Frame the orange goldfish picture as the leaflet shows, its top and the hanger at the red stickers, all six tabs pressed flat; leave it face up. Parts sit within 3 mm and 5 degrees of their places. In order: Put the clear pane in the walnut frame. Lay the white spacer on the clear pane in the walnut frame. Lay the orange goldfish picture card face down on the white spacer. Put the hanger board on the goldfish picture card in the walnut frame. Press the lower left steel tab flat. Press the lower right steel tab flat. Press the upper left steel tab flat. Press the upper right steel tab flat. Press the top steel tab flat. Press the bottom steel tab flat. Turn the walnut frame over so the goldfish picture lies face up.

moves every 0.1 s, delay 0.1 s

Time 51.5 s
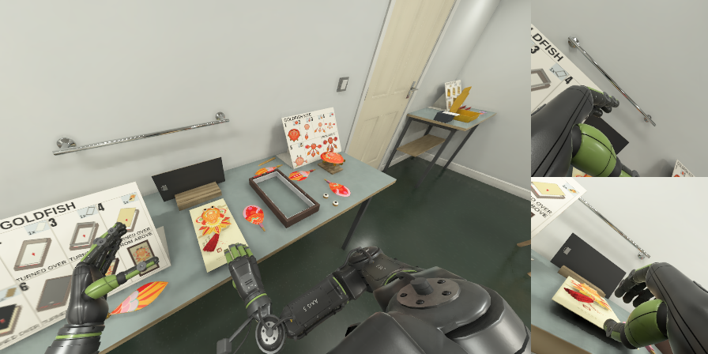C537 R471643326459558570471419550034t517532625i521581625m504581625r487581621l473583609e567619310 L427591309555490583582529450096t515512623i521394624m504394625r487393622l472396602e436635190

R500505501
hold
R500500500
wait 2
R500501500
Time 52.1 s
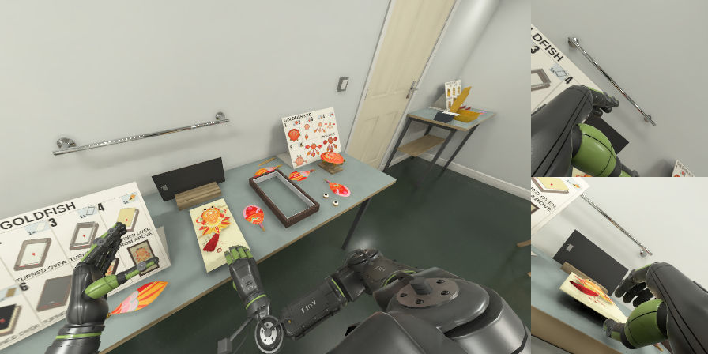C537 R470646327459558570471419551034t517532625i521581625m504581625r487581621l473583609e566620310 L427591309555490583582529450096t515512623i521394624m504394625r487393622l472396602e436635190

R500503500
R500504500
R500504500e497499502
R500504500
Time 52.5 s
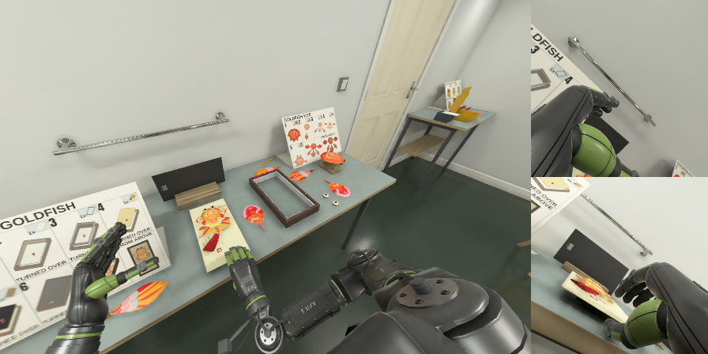C537 R470647327459558570471419551034t517532625i521581625m504581625r487581621l473583609e566620309 L427591309555490583582529450096t515512623i521394624m504394625r487393622l472396602e436635190

R500504500
R500505500t499499500
R500498500t499498499
Rt498495499
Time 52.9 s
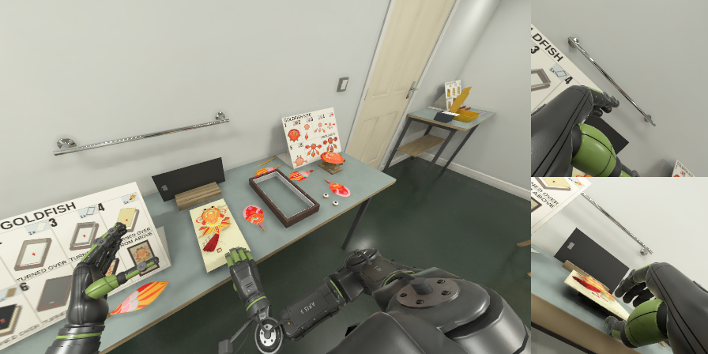C537 R470649327459558570471419550030t518536624i521581625m504581625r487581621l473583609e565620310 L427591309555490583582529450096t515512623i521394624m504394625r487393622l472396602e436635190

Rt499495499
Rt500498501
Rt501501502
R500500500t501504502
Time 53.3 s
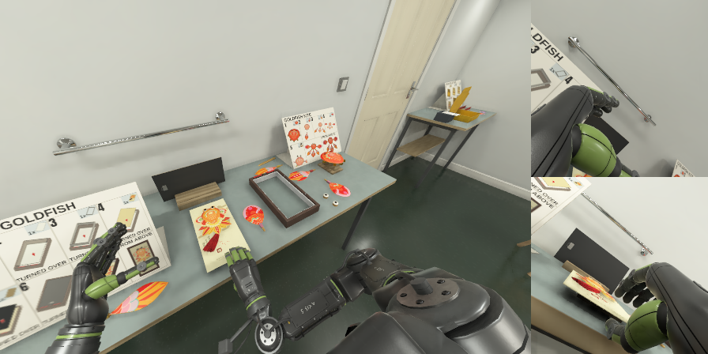C537 R470648327459558570471419551033t516532623i521581625m504581625r487581621l473583609e566620310 L427591309555490583582529450096t515512623i521394624m504394625r487393622l472396602e436635190

R499500501t500506501
R498501503t500504500
R496500506t500498500
R495500510
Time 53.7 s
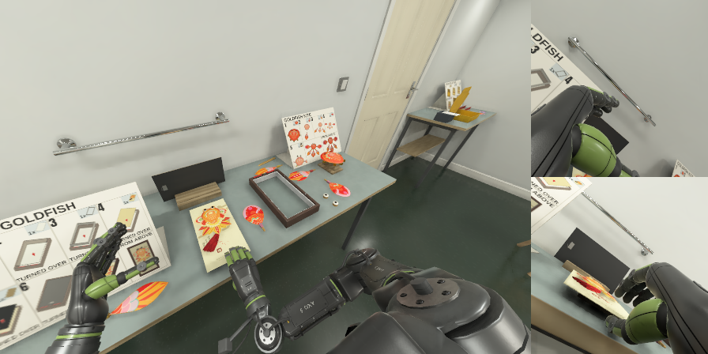C537 R470649328459559570471419551028t517537625i521581625m504581625r487581621l473583609e565620310 L427591309555490583582529450096t515512623i521394624m504394625r487393622l472396602e436635190

R494499512t500496500
R493499512t500495500
R494500510t499493500
R496500507t499492499
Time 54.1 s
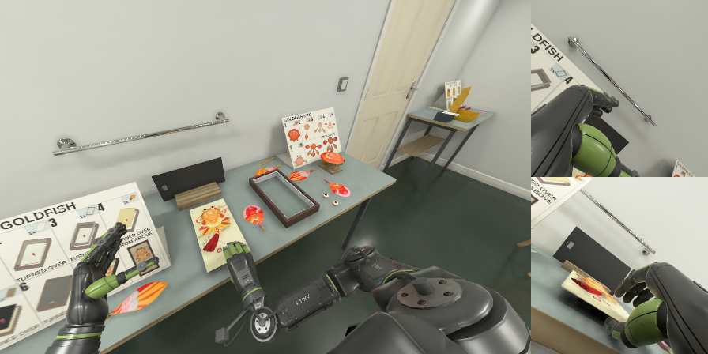C537 R467649333459558570471419551031t517534624i521581625m504581625r487581621l473583609e564620311 L427591309555490583582529450096t515512623i521394624m504394625r487393622l472396602e436635190

R497500505
Rt499495499
Rt499500500
Rt500504500
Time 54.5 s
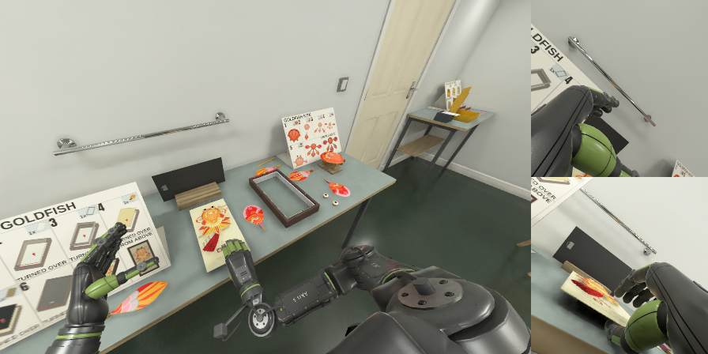C537 R466648334459558570471419551034t516532622i521581625m504581625r487581621l473583609e563619312 L427591309555490583582529450096t515512623i521394624m504394625r487393622l472396602e436635190

hold
Rt499496502i500495500m500495500r500495500l500496500
Rt499496502
Ri500495500m500495500r500495500l500496500
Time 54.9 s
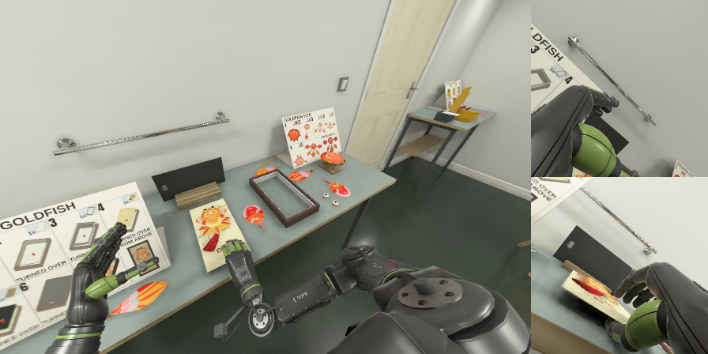C537 R466649334459558570471419551029t516534623i521578625m504578625r487579622l473581609e563619312 L427591309555490583582529450096t515512623i521394624m504394625r487393622l472396602e436635190

Rt499498501i500495500m500495500r500495500l500496500
Ri500495500m500495500r500495500l500495500
Rt499499501i500495500m500495500r500495500
Ri500495500m500495500r500495500l500495500
